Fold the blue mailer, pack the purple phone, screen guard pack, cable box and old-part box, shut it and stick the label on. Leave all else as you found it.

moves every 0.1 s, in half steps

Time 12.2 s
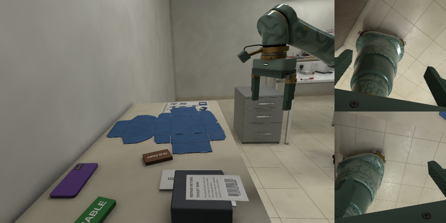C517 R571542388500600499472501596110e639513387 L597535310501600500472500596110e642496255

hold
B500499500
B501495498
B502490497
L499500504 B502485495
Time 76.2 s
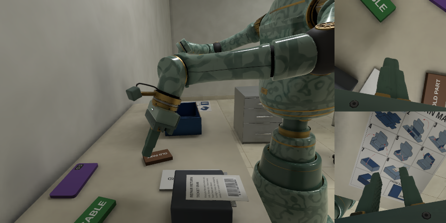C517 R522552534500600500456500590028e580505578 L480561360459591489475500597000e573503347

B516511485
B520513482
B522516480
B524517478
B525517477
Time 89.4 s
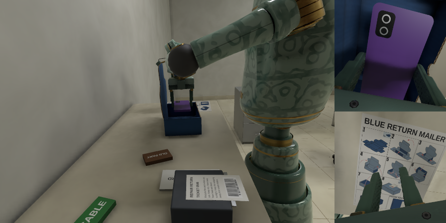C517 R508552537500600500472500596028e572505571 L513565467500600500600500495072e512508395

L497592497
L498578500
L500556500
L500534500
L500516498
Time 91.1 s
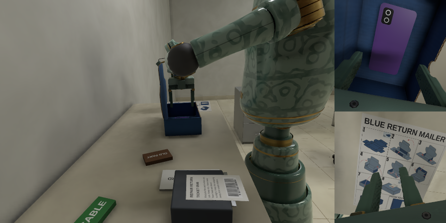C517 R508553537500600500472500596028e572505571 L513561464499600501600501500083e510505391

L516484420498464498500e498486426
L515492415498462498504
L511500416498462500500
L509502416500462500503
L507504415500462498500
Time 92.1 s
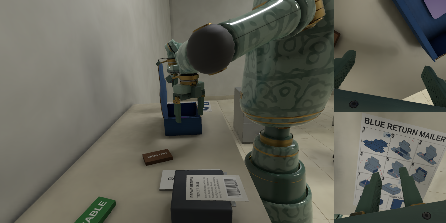C517 R508552537500600500472500596028e572505571 L517561422500600501579500561101e521499348

L496514417498464500500
L492514418500464500500
L492514418500464500500
L492514418500462500500
L490516420500462500500
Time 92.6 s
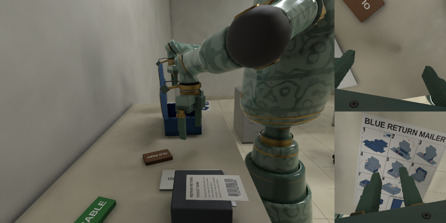C517 R508552537500600500472500596028e572505571 L515565398500600500551500586104e536495330

L488518419500464500500
L488520419500464500500
L488520419500464500500
L486520419498464500500
L485520423498466500500
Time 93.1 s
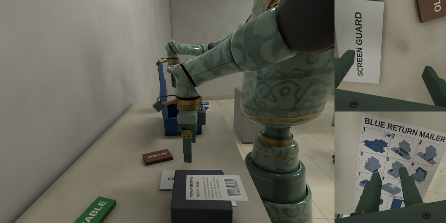C517 R508552537500600500472500596028e572505571 L511571376500600500519500598104e550490321

L491512451500478500500
hold
hold
hold
L500500500
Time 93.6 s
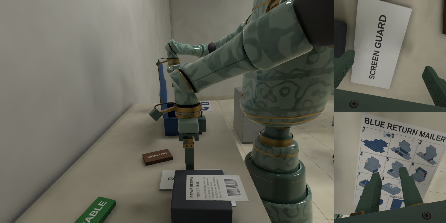C517 R508552537500600500472500596028e572505571 L510572370500600500509500600104e553489319

hold
L502518500
L503550503
L503560503500498500500
L504546501
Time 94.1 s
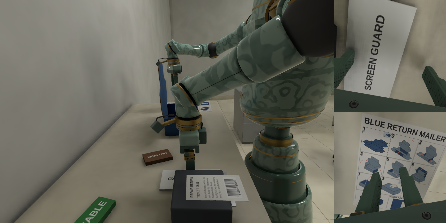C517 R508552537500600500472500596028e572505571 L510582371501600500509500600104e550492321

L504524509
L503508523
L504508536
L504506536
L504500530
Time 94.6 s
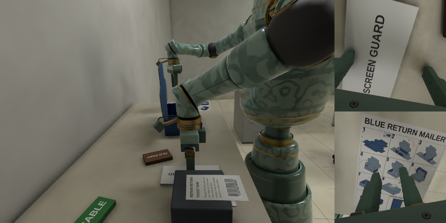C517 R508553537500600500472500596028e572505571 L511583376500600498508502600104e547495323

L503486513
L499474485
L497468460
L497476458
L499488477
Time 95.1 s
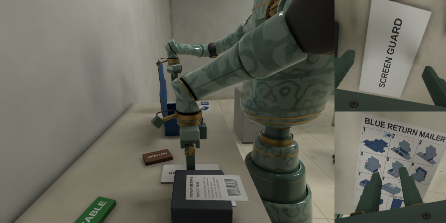C517 R508552537500600500472500596028e572505571 L511578371500600500509500600104e551491320

hold
hold
hold
L502520500
L500536498
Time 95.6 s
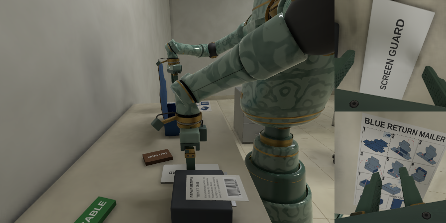C517 R508552537500600500472500596028e572505571 L511579371500600500509500600104e551491320

L500536500
L500524500
L502512500
hold
L502502500500500500477
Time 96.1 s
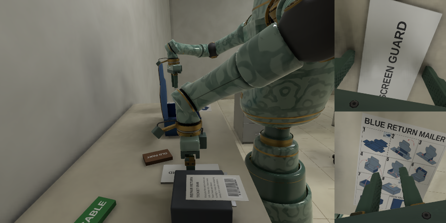C517 R508552537500600500472500596028e572505571 L510585371500600500509500600104e550494321

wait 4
L500502498500500500497
hold
hold
L503476507500508500500
L508448520500518500500
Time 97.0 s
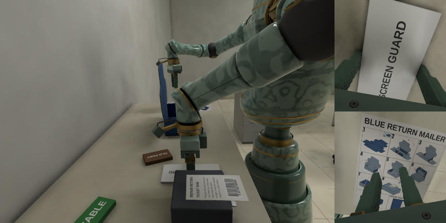C517 R508553537500600500472500596028e572505571 L511583371500600500511500599083e550493321

L513438542500528502500
L519444562500536500500
L520452576498540500500
L519458580498538500500
L518464584500538500500e446514537
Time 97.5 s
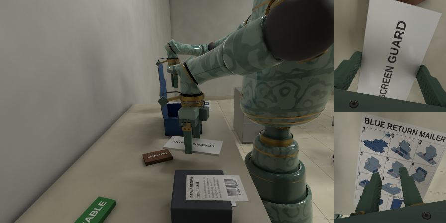C517 R508552537500600500472500596028e572505571 L515570385500600500538500592083e544494324

L515468586500538500500
L513472587500540500500
L511474589500540498500
L509476588500538498500
L506480590500538500500
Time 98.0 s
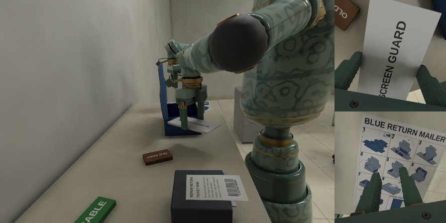C517 R508552537500600501472499596028e572505571 L518562409500600500569500572083e527498340

L504484591500538500500
L502486591500538500500
L500490590500538500500
L496494591502540500500
L493496593502540500500
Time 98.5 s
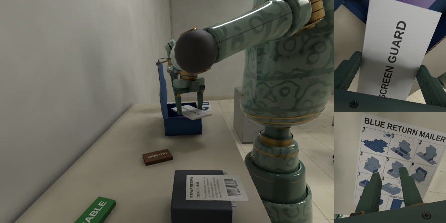C517 R508552537500600501472499596028e572505571 L518558433500600499590500543083e514500363

L489500592502538500500
L488504590500538500500
L486508589500538500500
L482514590502538500500
L481518586502536500500e509530580
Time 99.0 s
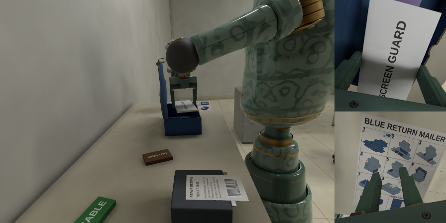C517 R508552537500600500472499596028e572505571 L514560460501600499600499505083e510503388

L488512553502522500500
L496504518502508502500
hold
hold
hold
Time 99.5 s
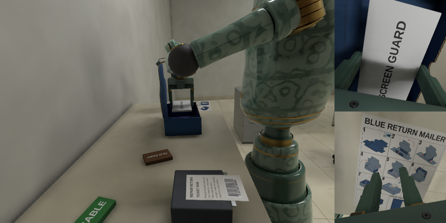C517 R508552537500600500472500596028e572505571 L513562467500600500600500494083e511506395

hold
L500538498
L498576498
L498584498
L500570498
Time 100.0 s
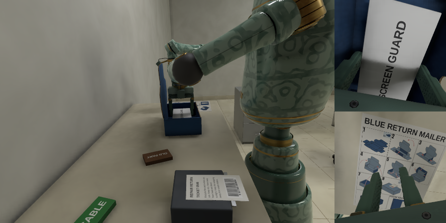C517 R508553537500600500472500596028e572505571 L512574467500600500600500494083e514514395

L502550498
L500532500
L500514500
L500504500500500500512
hold
hold
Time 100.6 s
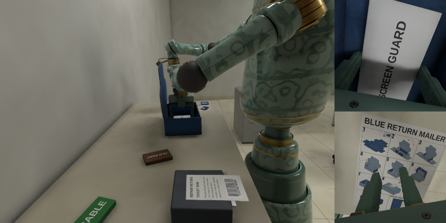C517 R508552537500600500472500596028e572505571 L512582467500600500600500494083e517518395

hold
hold
hold
hold
hold
L502454500
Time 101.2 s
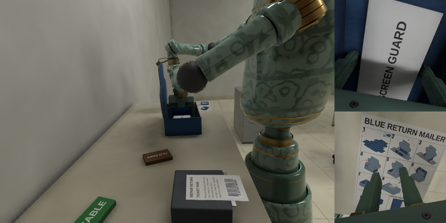C517 R508552537500600500472500596028e572505571 L513581467500600500600500494095e517518395

L502410498
L504394491500496500500
L507406477500490500497
L515440444500480500500
L518474412500470498495e497480415
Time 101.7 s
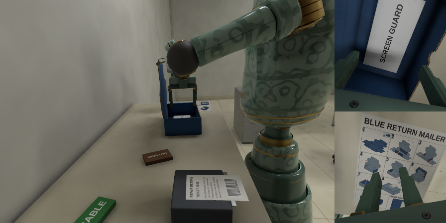C517 R508553537500600500472500596028e572505571 L515560459499600501600501505087e510504388

L512494394500464498500e507492397
L503500388498462500496e516490393
L492502390498462500500e526490393
L486504392498462498500
L477508392498460498500
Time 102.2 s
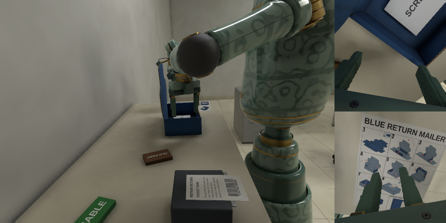C517 R508552537500600500472500596028e572505571 L513560430500600501592500539083e516502360

L469508392498462500495
L464508395500462500500
L461508401500462500500
L457510402498462500500
L452510403498462500500
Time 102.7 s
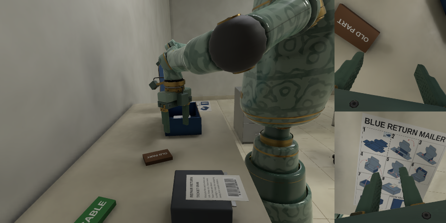C517 R508552537500600500472500596028e572505571 L502563403500600500573500569078e529498338

L449512406500464500500
L447512408500464500497
L445512410500462500500
L443512409500462500500
L442512411500466502500
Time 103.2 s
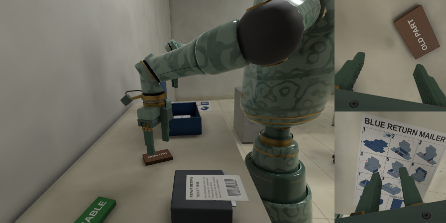C517 R508552537500600500472500596028e572505571 L487566378501600501545499589075e537495329

L440512413500470502500
L439512414498482502500
L437514414
L437514416500500500500
L437514416
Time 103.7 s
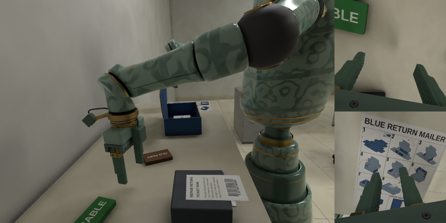C517 R508552537500600500472500596028e572505571 L471570355501600501534499594075e537496330

L437512416
L440512423
L464508453
L487502485
hold
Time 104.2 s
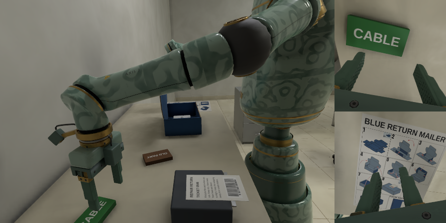C517 R508552537500600500472500596028e572505571 L461573341500600501535499594075e530499337

hold
hold
hold
hold
L502500502
hold
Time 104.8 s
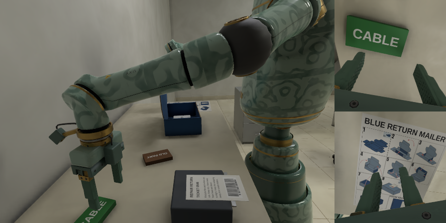C517 R508552537500600500472500596028e572505571 L461573342500600500535500594075e530499337

hold
hold
L498498500498516500500
L495498497496532499500
L493498494496538499500
L493498494497538497500
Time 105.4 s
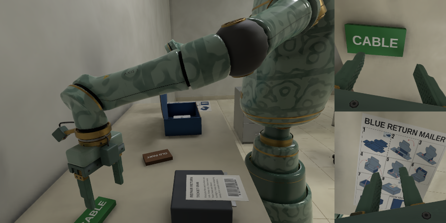C517 R508552537500600500472500596028e572505571 L460573341501600498552501586075e529499338

L495498495495538497500
L495500497494538499500
L495500497496538499500
L495498495496536499500
L495498495494536499500
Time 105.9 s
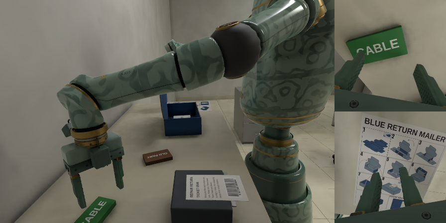C517 R508552537500600500472500596028e572505571 L458573340501600494578503562075e528500340

L493498494494538499500
L493498496497538497500
L495498497497538497500
L495500495494536499500
L495500495494538499500
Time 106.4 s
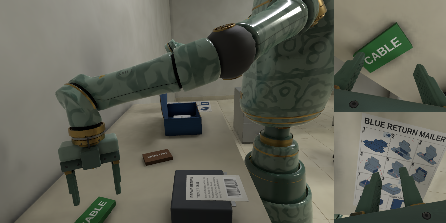C517 R508552537500600500472500596028e572505571 L456572339500600490594503534075e526501342

L493498494496538499500e496494501
L493498496496538499500
L493498496496536499500
L493498496497536497500
L493498494495538497500
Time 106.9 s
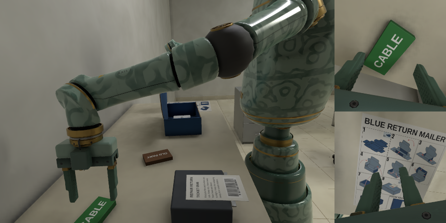C517 R508552537500600500472500596028e572505571 L454572338498599486600502500075e526500343

L493498496494538499500
L495500497496538499500
L495498495496534499500
L497498497498520500500
hold
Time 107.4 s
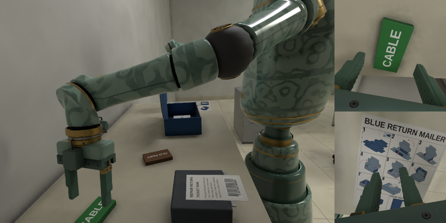C517 R508552537500600500472500596028e572505571 L452572336494599484594500467075e526501343

L500500500500502500500
hold
hold
L500530500
L500560500
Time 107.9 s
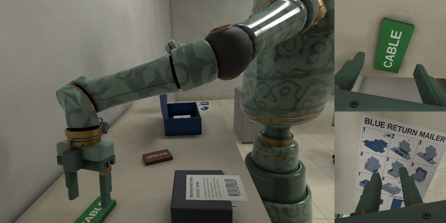C517 R508552537500600500472500596028e572505571 L452575336494599484594500465075e525502344

L500558498
L500536498
L500516500
hold
L500500500
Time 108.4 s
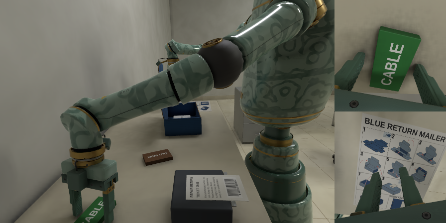C517 R508552537500600500472500596028e572505571 L452584336494599484594500465075e524506348

L502500500500502500472
L502500500
hold
L500498500500500500496
hold
hold
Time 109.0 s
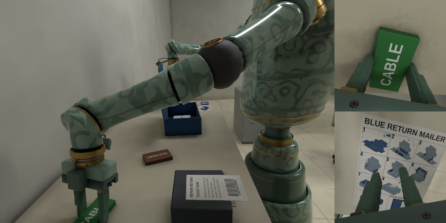C517 R508552537500600500472500596028e572505571 L452584336494599484593500464049e524506348

hold
hold
L513480513
L528460529
L551460546
L567470565e540472443
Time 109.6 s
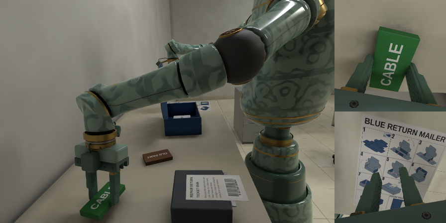C517 R508552537500600500472500596028e572505571 L457578342493598483593500464049e529503339

L573478574
L573478576
L573480578500500498500
L573480578
L570480579
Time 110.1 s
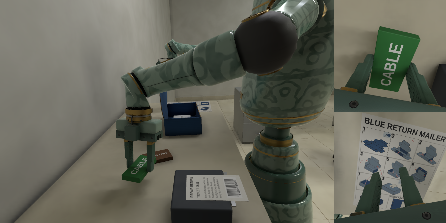C517 R508552537500600500472500596028e572506571 L478571365493598483593500464049e536498331

L568480581
L565480583
L563480584500498500500
L560478587
L558480589500496498500
